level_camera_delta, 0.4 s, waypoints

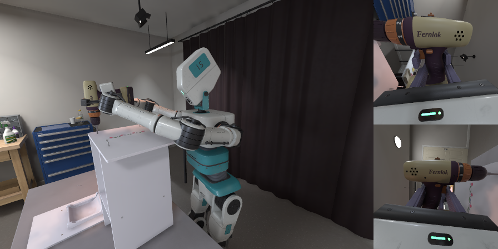R -379 27 734, 40 0 -92, 10 99 4, 60. L -366 13 785, -37 -10 93, -12 -98 -15, 47. Base. Camera 703, -1 22 98, 100 3 0

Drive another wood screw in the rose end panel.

R497512498501501497490 L501504499499501498490 B500500500
